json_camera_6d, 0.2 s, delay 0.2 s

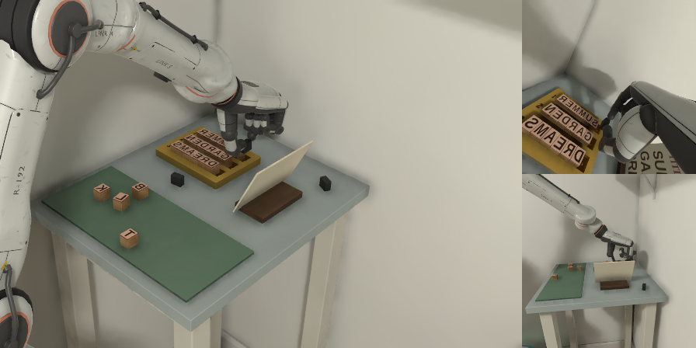R -26 -58 1378, 4 75 66, 59 -55 59, 7, tips 25 47 155, 25 85 157, 9 64 89, -15 61 80, -31 59 73. Camera 769, 6 -83 -55
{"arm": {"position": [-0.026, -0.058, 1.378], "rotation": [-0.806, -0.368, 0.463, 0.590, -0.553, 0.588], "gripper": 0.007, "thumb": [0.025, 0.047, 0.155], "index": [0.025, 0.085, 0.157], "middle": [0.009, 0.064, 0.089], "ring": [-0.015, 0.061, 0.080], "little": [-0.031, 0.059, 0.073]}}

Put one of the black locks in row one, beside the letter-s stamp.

{"arm": {"position": [-0.026, -0.054, 1.381], "rotation": [-0.805, -0.376, 0.458, 0.592, -0.556, 0.584], "gripper": 0.000, "thumb": [0.025, 0.051, 0.153], "index": [0.026, 0.081, 0.155], "middle": [0.009, 0.064, 0.089], "ring": [-0.015, 0.061, 0.079], "little": [-0.031, 0.059, 0.073]}}
